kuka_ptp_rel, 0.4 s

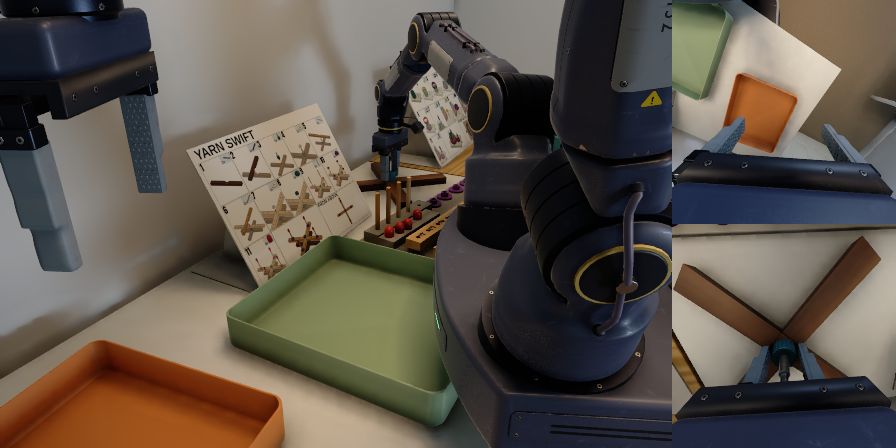R joints 68 58 -6 44 -1 59 -40, 262 -765 39, 1 0 -100, 51 86 1, 40. L joints 3 8 0 87 -20 84 -1, 419 323 405, 0 0 -100, 0 100 0, 110. Torso joints 594. Base. Camera 226 628 540, 12 -90 -42, -99 -12 -3

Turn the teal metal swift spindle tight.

R: PTP_REL {A1 2.22, A2 0.33, A3 5.99, A4 -0.87, A5 -5.83, A6 0.95, A7 -33.30}
R: GRIP(0.0)
